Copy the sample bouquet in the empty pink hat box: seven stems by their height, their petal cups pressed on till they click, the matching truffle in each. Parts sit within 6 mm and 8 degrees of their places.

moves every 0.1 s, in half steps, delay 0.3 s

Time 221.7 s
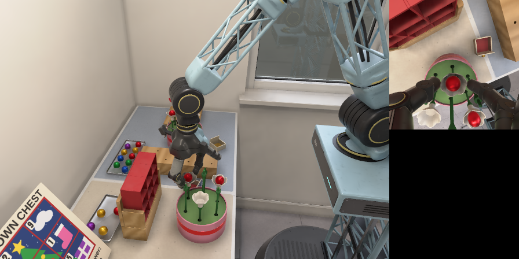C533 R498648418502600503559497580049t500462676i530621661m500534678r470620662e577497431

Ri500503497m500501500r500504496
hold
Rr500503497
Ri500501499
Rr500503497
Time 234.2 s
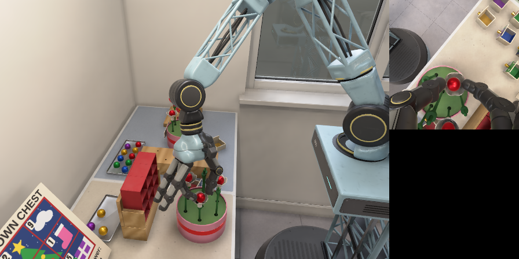C533 R507644397514594469412497452028t500473676i530624658m500525678r470620661e570505470

R498448504t500492500m500508500
R496428520t500490500m500510500
R491420546t500492500i500503497m500508500
R487424580
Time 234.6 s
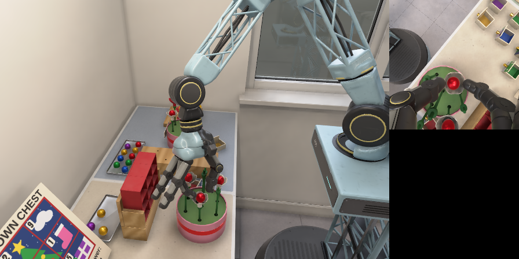C533 R507640397514594469412497452033t500471676i530623659m500527678r470624658e572504470

R482432606500502500500t500497499
R478444624502502500500e547488531
R478452630504502500500e537494531
R478460632504502500500e529498531
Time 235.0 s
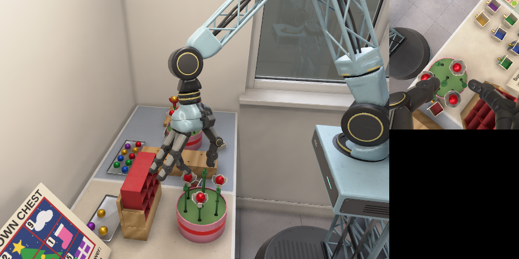C533 R505624409513594469412497452051t500462676i530622659m500536678r470624658e583498470

R480466634504502500500
R480472636504502500500
R479478638506504502500
R479484638506504502500
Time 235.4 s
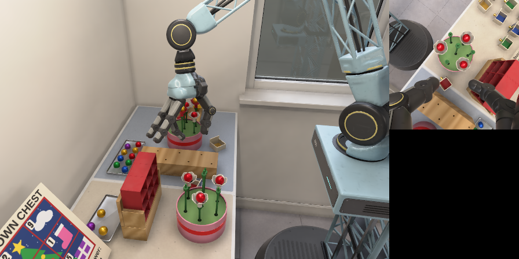C533 R500614435512595471411497454052t500461676i530622659m500537678r470624658e592496476

R482488636506504502500
R481496638508504502500e499520546
R483500638508504502500
R483504638508504502500
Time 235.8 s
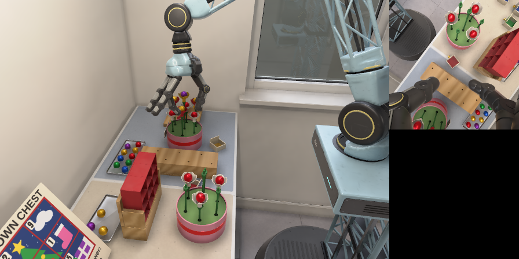C533 R496610464509596473410496456052t500461676i530622659m500537678r470624658e596497482

R482510636508504502500
R484518634508504504500
R486524636508504504500
R486530636508504504500e485540554
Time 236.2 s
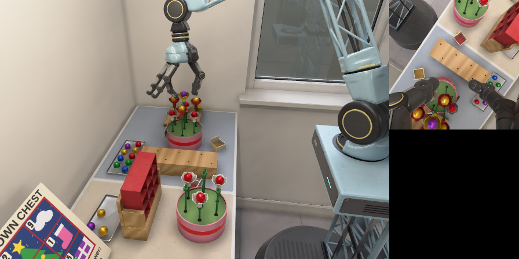C533 R492610493507597477409497459052t500461676i530622659m500537678r470624658e595501492

R486536632510504504500e483544556
R488546628510506504500
R490552626510506504500
R490562624510504504500
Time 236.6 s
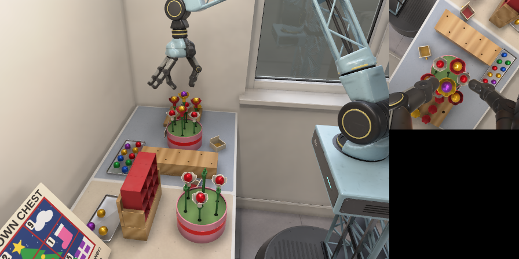C533 R489615521504598481408496461052t500461676i530622659m500537678r470624658e592509503

R492572620510504504500
R494582612510506504500
R496590604510506504500e481562550
R496600594510504504500e483564550
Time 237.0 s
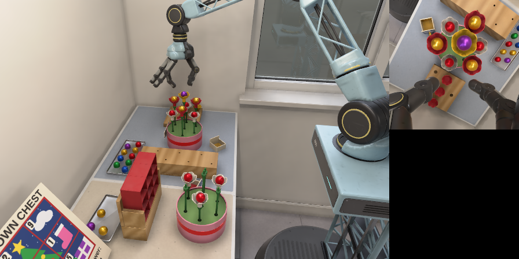C533 R486626548501599487407497464052t500461676i530622659m500537678r470624658e588519514

R500608586510504504500e481564544
R503610570510504504500e483558536
R503608554510504504500e485554530
R503588536510504504500e490538522
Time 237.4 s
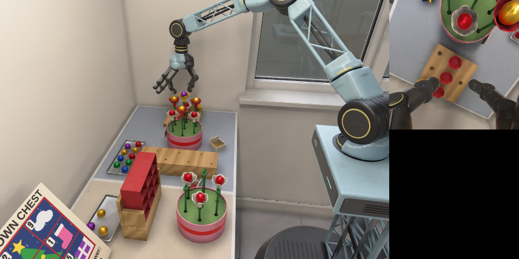C533 R486645569499600492406496467052t500461676i530622659m500537678r470624658e584533525

R502564516508504504500
R500532504
hold
hold
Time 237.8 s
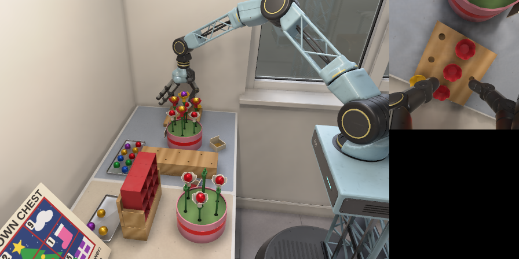C533 R486665580497600497405496470052t500461676i530622659m500537678r470624658e580545532

hold
R502514496
R502530496
R502540496
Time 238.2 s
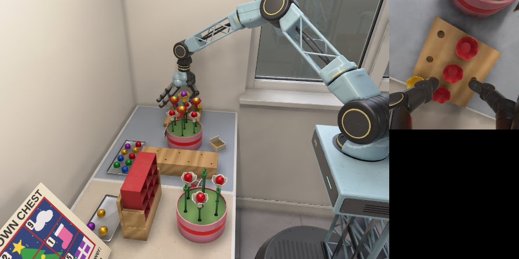C533 R486668580496600499404496471052t500461676i530622659m500537678r470624658e580546532

R500540498
R500534500
R500528500
R502516500
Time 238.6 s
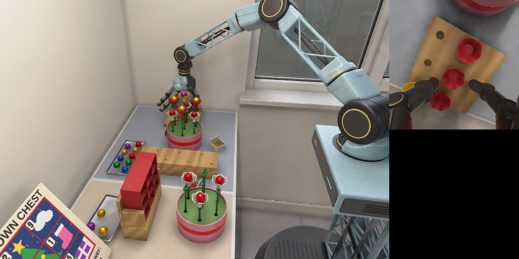C533 R487674579496600499404496471052t500461676i530622659m500537678r470624658e579548533

hold
R500500500
hold
hold
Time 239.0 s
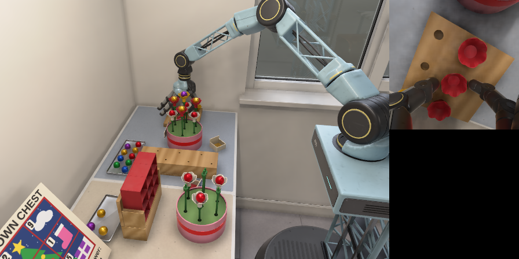C533 R487679579496600499404496471052t500461676i530622659m500537678r470624658e578551534

hold
Rt500503500i500502498m500496500
Rt500505500m500495500
Rm500495500
Rt500504500i500503497m500496500
Rt500501500i500503497m500496499r500500499
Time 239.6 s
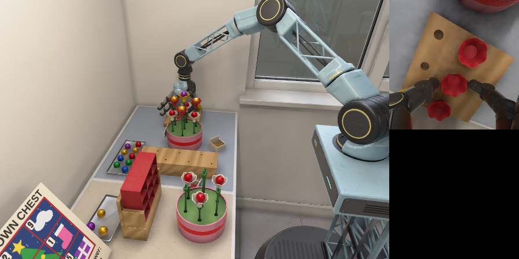C533 R487679579496600499405496471051t500461676i530622659m500536678r470624658e578551534

Rt500502500i500500499m500495499r500498502
R500484500t500503499i500499501m500494498r500496503
R500460500i500499501r500497502
R502426496i500499500m500495499r500498501
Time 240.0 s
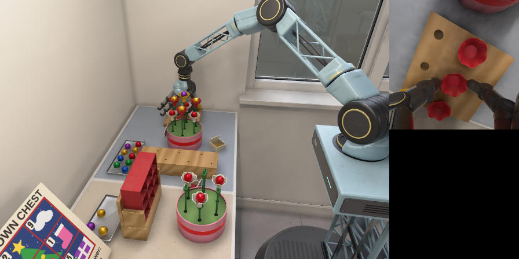C533 R487679579496600499405496471045t500464676i530621661m500533678r470623659e578551534

R504398490
R506378480e531432469
R515374464i500494504r500504497e537424463
R521378448e541416455
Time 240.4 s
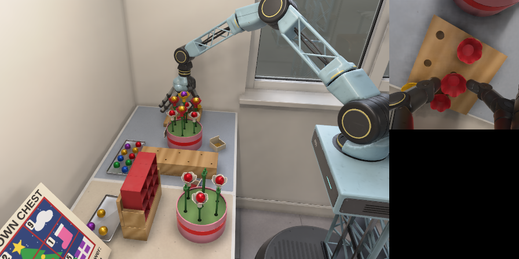C533 R487672579496600499405496470044t500464676i530617663m500532678r470613666e579546532

R525382432e541414445
R527392418e543416439
R532404409e545418433
R534414399e543420429
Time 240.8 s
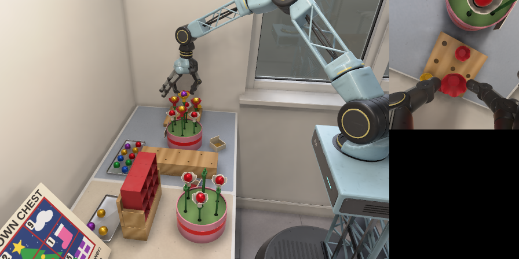C533 R490646572496600499405496471044t500465676i530612666m500532678r470613667e587530524

R534426389e543426425
R532438381e541432421
R532450377e539438419
R532460373e535444419
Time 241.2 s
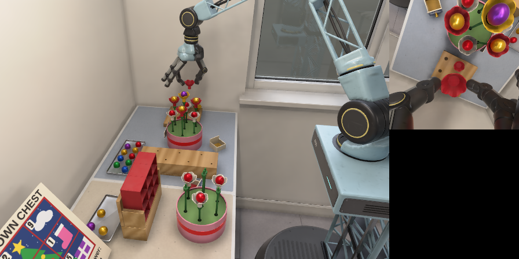C533 R496625554495600500405496470044t500465676i530611668m500532678r470614666e597512509

R532470369e534450417
R528478366498500498500e530458417
R526484364e527464418
R525488362e525468420
